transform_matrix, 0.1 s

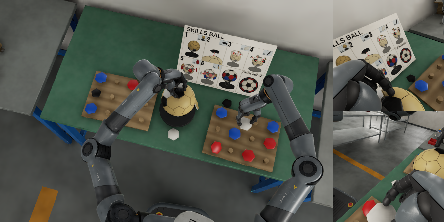R 561 -209 991, -41 -5 -91, -13 99 0, 20, tips 16 22 123, 26 72 125, 6 45 65, -13 43 58. L 637 89 1046, -34 -34 -88, -84 53 12, 17, tips 17 -23 124, 26 -70 125, 6 -43 74, -13 -40 66. Base. Camera 103 66 2334, 32 5 -95, 14 -99 0
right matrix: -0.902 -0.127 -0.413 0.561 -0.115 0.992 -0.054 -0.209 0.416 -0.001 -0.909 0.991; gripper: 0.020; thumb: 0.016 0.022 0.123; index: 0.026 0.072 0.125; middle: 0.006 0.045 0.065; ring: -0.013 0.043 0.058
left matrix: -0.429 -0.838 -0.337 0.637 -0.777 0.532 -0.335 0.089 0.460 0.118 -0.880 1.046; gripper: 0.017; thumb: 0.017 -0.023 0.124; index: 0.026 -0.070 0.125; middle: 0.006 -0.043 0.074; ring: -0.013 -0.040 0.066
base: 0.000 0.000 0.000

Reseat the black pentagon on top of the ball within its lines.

right matrix: -0.902 -0.127 -0.412 0.561 -0.115 0.992 -0.054 -0.209 0.416 -0.001 -0.909 0.991; gripper: 0.005; thumb: 0.017 0.028 0.122; index: 0.026 0.067 0.124; middle: 0.006 0.045 0.064; ring: -0.014 0.042 0.058
left matrix: -0.429 -0.839 -0.335 0.638 -0.777 0.532 -0.336 0.089 0.460 0.116 -0.880 1.051; gripper: 0.013; thumb: 0.017 -0.027 0.124; index: 0.026 -0.065 0.125
